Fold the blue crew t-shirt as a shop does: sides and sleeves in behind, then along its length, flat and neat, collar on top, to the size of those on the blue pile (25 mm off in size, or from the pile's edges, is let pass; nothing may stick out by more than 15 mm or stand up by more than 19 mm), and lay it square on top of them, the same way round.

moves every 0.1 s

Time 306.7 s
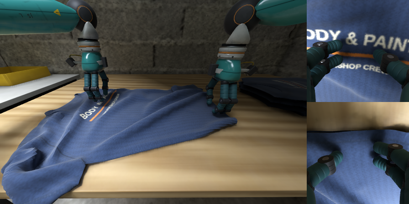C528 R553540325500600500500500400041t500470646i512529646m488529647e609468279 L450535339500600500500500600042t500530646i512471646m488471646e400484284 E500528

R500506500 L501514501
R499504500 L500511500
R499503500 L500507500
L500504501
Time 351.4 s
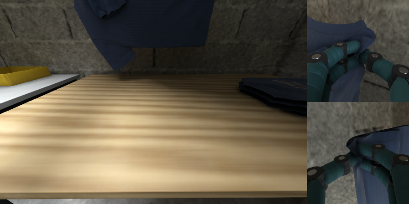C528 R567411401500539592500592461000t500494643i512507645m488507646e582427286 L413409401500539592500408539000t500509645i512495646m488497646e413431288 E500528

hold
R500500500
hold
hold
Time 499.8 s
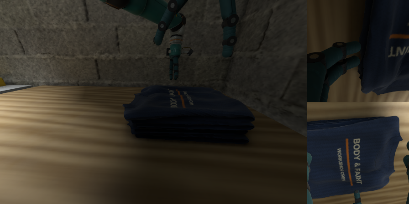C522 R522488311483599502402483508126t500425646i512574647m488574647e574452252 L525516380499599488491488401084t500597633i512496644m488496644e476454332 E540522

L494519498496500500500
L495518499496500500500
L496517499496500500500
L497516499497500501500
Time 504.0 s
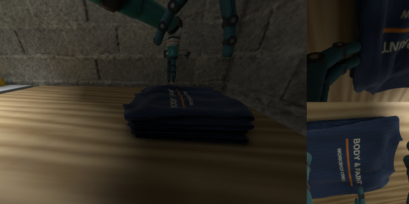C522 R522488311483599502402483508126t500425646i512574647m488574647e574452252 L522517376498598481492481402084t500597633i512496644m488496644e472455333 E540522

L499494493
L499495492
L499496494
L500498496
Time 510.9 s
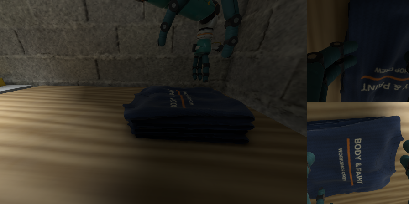C522 R522489310483599502402483508123t500429646i512569647m488569647e575452252 L551514366500600495494495400066t500575644i512492646m488492646e492454324 E540522

R508501500t500503500i500496500m500496500 L501497500500495500500t500487501
R509502500501500500500t500504500i500496500m500496500 L501497500500494500500t500486500
R510503500t500503500i500496500m500495500 L502497500501492500500t500485500
R511503500t500503500i500496500 L502496500501491500500t500486500
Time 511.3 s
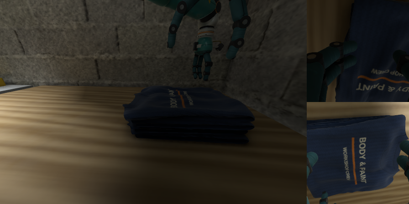C522 R527490310483599502402483508112t500434646i512564647m488563647e577453251 L552512366500600496505496400049t500557646i512491646m488491646e492453324 E540522

R513504500t500503500i500496500m500496500 L502496500500491500500t500488500
R514504500501500499500t500503500i500496500m500496500 L503496500500490500500t500490500
R515505500t500503500i500496500m500496500 L503496500501489501500t500493500
R515505501t500503500i500496500m500496500 L503496499501488501500t500494500
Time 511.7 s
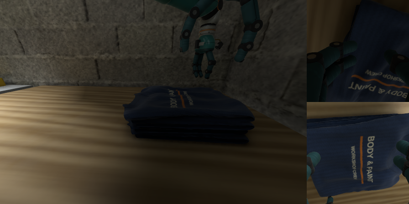C522 R533492310484599503402484508104t500438646i512559647m488558647e581455249 L553510366500600496521497402037t500545646i512491646m488491646e494452323 E540522

R516506501501500500500t500503500i500496500m500496500 L504497499501487500500t500495500
R516506501501500499500t500503500i500496500m500496500 L504497500501486500500t500495500
R517506501501501499500t500503500i500496500m500496500 L504497500501486500500t500495500
R516507501501501499500t500503500i500496500m500496500 L504497499501486500500t500495500
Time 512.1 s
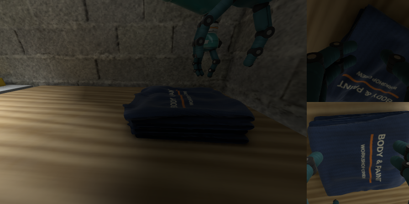C522 R540494311485599505402484509096t500442646i512555647m488554647e585456246 L554509366500600498541498409031t500539646i512491646m488491646e495452321 E540522

R516508501501500499500t500503500i500496500m500495500 L505498499501485500500t500495500
R516508501501500499500t500504500i500496500m500495500 L505498499501485500500t500495500
R515508501502500500500t500504500i500496500m500495500 L505499500502485500500t500495500
R515508502t500504500i500496500m500495500 L505499500502485500500t500495500
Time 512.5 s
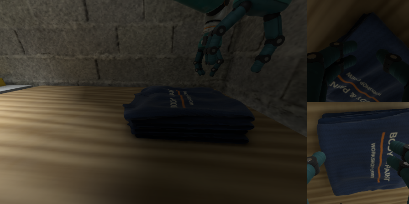C522 R546497311486599507401485508088t500445646i512551647m488549647e589459244 L556508366500600499558499419026t500535646i512491646m488491646e498452320 E540522

R514509502501500499500t500504500i500496500m500495500 L505500499501485500500t500495500
R513509502i500495500m500495500 L505500499501486500500t500495500
R513510502501500499500t500504500i500495500m500495500 L505501499501486499500t500495500
R513510503501500499500t500504500i500495500m500495500 L506502498501487499500t500495499
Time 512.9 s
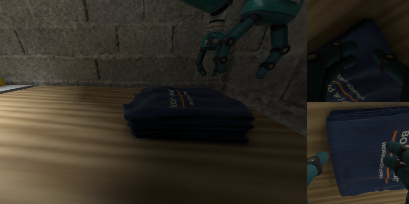C522 R553502312487599508401486508077t500450646i512545647m488543647e591461242 L559509365501600501576500435020t500528646i512491646m488491646e500453318 E540522

R511510505501500499500t500504500i500495500m500495500 L506503499501487499500t500495499
R510510507501500499500t500504500i500495500m500495500 L506504499501487499500t500495500
R510511509t500504500i500495500m500495500 L505504498501487499500
R509511510501500499500t500504500i500495500m500495500 L505504498501487499500t500496500
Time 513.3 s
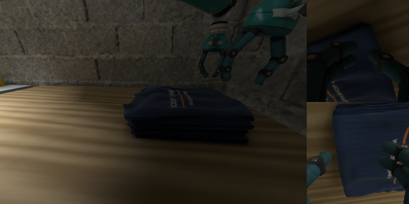C522 R557506315488599509401487508069t500454646i512541647m488538647e591463242 L561510364501600503586500449015t500523645i512491646m488491646e502454316 E540522

R509511510501501498500t500504500i500495500m500495500 L506504499501488499500t500495500
R509511511t500504500i500495500m500495500 L506506498501488499500t500495500
R508511511t500505500i500495500m500495500 L506506498501489499500t500496500
R506510511501500499500t500505500i500495500m500495500e494500505 L505505499501489499500t500495500
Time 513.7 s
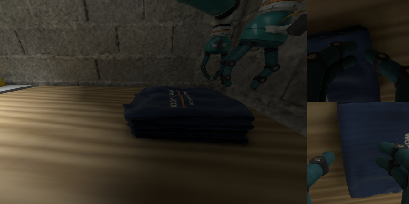C522 R561511320490599510401489509057t500459646i512535647m488532647e589465243 L564513364502600504595499468010t500518645i512491646m488491646e504456315 E540522

R506509511t500505500i500495500m500495500e494499505 L505505498501490499500t500495500
R505509511501500499500t500505500i500495500m500495500 L505505497501491499500
R504510510t500505500i500495500m500495500 L505506498501492499500t500495500
R504508509501500499500t500505500i500495500m500495500 L504505498500492500500t500498500i500502500m500502500
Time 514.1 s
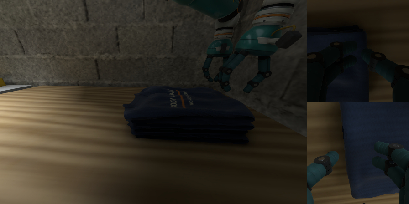C522 R564515325491599511401490508046t500465646i512529647m488527647e586465246 L566515363502600506598499481004t500512645i512491646m488491646e506457313 E540522

R504507508t500505500i500494500m500495500 L504504499500493500500t500495498i500504499m500504499
R503506507500500499500t500506500i500494500m500495500 L504504498501494500500t500499500i500501500m500501500
R502505506t500506500i500494500m500495500 L503503499501495500500i500498500m500498500
R501504505t500506500i500494500m500495500 L501503500500497499500
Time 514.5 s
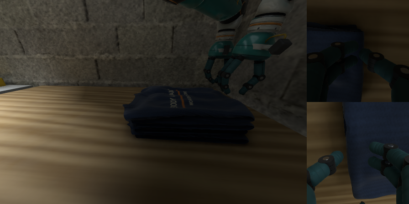C522 R565518327492599511401491508033t500472646i512523647m488521647e583466248 L567516362502600507599499490001t500511645i512492646m488492646e510460309 E540522

R501503504t500506500i500494500m500495500 L501502499500498500500
Rt500506500i500494500m500495500 L501501499500498500500
R500500501t500506500i500494500m500495500 Le498498502
Rt500506500i500494500m500495500
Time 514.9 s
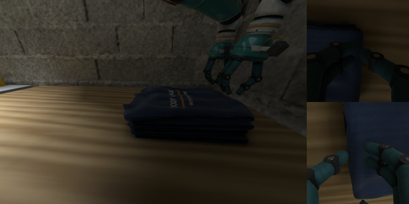C522 R565518328492599511401491508020t500479646i512516647m488515647e582466249 L567517362502600507600498492003t500511645i512491646m488490646e509461310 E540522

Rt500506500i500494500m500495500
Rt500506500i500494500m500495500
Rt500506500m500496500
Rt500506500
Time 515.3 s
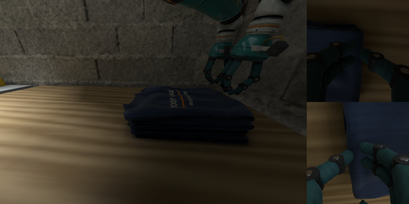C522 R565518328492599511401491508009t500485646i512510647m488511647e582466249 L567517362502600507600498492003t500511645i512490646m488490646e509460310 E540522

R500501500t500503499i500497499m500497499 L500501500
R500504500t500503500i500500499m500499500 L500503500
R500507500 L500507500
R500510500i500501500 L500511501
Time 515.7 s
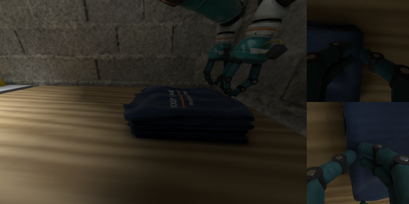C522 R565520328492599511401491508003t500489646i512509646m488509647e582467249 L567519362502600507600498492003t500511645i512490646m488490646e509461310 E540522

R499513501 L500514501e496504504
R499515501 L500515500e496504505
R499515501 L499514500e498506502
R500511501 L499511500
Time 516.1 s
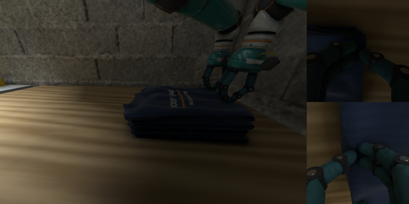C522 R565527329492599511401491508003t500490646i512509646m488509647e581471249 L567525362502600507600498492003t500511645i512490646m488490646e508463311 E540522

R500509500 L499509500
hold
hold
R500498501 L501498500m500500501
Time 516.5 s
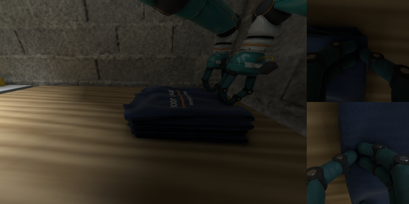C522 R565528329492599511401491508002t500490646i512509646m488509647e581472249 L567526362502600507600498492003t500511645i512491646m488491646e508464312 E540522

R500494501i500501501 L500495500t500498499i500501500m500501500
R500489500 L500490500t500495498i500503499m500503499
R500486498 L500486499t500495498
R500485495 L500485495
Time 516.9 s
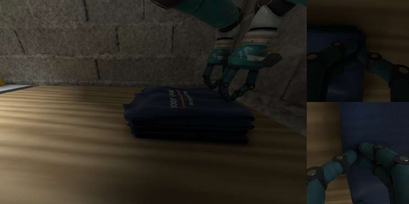C522 R565523328492599511401491508003t500490646i512510647m488509647e581470249 L567522362502600507600498492000t500507644i512493645m488493645e507461313 E540522

R500486490 L499486491t500503502i500498501m500498501
R499492484 L499492485
R499499480500500500500 L499499480
R499506482 L499506482
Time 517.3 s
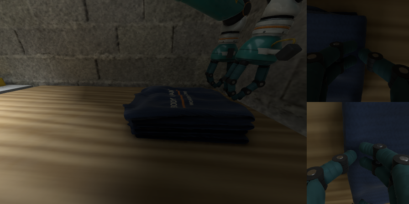C522 R564520322492599511401492508003t500490646i512510647m488509647e588469244 L567519356502600507600498492001t500509645i512491646m488491646e500452318 E540522

R499511488e511504491 L499511487t500501500
R500515494 L499515493
R500514498 L499515498
R499512499 L500512499
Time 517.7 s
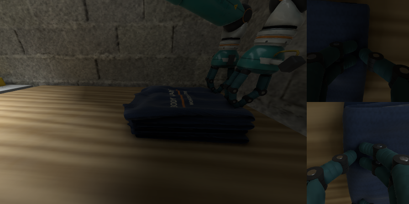C522 R564526319492599511401491508003t500490646i512510647m488509647e591471241 L566524352502600507600498492002t500510646i512491646m488491646e498452320 E540522

R500509499 L500509499
hold
Ri500499500
R500499500 L500498501
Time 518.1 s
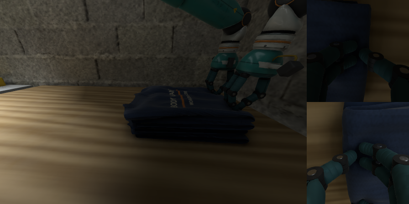C522 R564528319492599511401491508002t500490646i512510647m488509647e591473241 L566526352502600507600498492002t500510645i512491646m488491646e498453320 E540522

R500495500 L500495501
R500490500 L500489500m500499501
R500486499 L500486498
R500485496 L500484494
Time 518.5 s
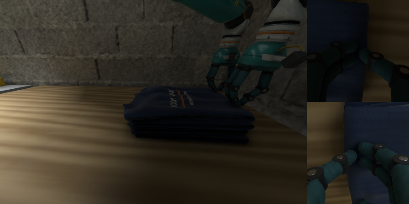C522 R564523318492599511401491508002t500490646i512509647m488509647e591471241 L566521352502600507600498492003t500510645i512491646m488490647e497451320 E540522

R499486491 L499486490
R499491485 L498492484m500500499
R499498481 L498499480
R498506483 L499506482
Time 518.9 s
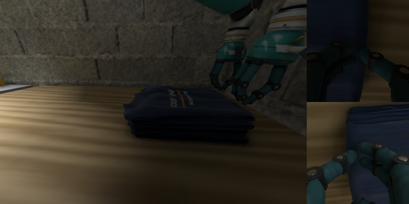C522 R563520312492599511401492508002t500490646i512509647m488509647e596470237 L565519344502600507600498492003t500510645i512491646m488491646e494446321 E540522

R498512489 L499511487
R499515494 L499515492499500500500
R500515498 L499515497
R500512499 L500512499
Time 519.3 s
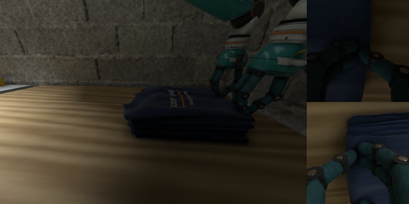C522 R563526309492599511401491508002t500490646i512509647m488509647e597473235 L565525342502600507600498492003t500510645i512491646m488490646e494447322 E540522

R500508500 L500509500
R500504500 L500505500
L500501500
R500498500i500501500 L500497500
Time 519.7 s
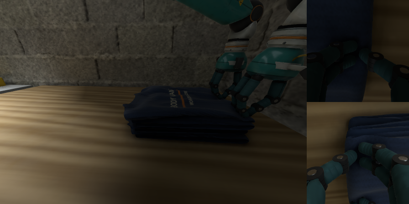C522 R563528309492599511401491508002t500490646i512509647m488509647e597474235 L565526341502600507600498492003t500510645i512491646m488490646e494449322 E540522

R500495500t500499500 L500493501
R500488500 L500486501
R499483500 L499481501
R498479500 L498478502
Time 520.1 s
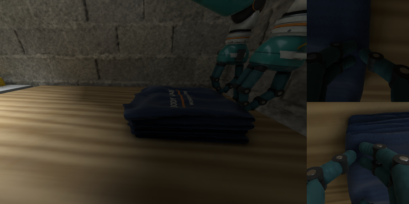C522 R563522309492599511401491508003t500489646i512510647m488509647e597472235 L565520342502600507600498491003t500510645i512491646m488490646e493446322 E540522

R497478500499500500500e498485503 L497477504499500500500
R495476501498500501500e496484505 L495476506
R493475501498500501500e495485506 L492475508498500499500
R488476500498500502500 L488475512
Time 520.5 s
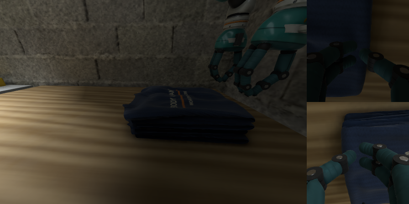C522 R560512310491599509401490509003t500489646i512510647m488509647e596466237 L562509345503600505600497492003t500510645i512491646m488490646e490441322 E540522

R484475500498500502500 L485474515498500499500
R481476500498499501500 L482475518498500499500e484487504
R478477500497499501500 L479477521498500499500
R475480500497500501500 L477480523
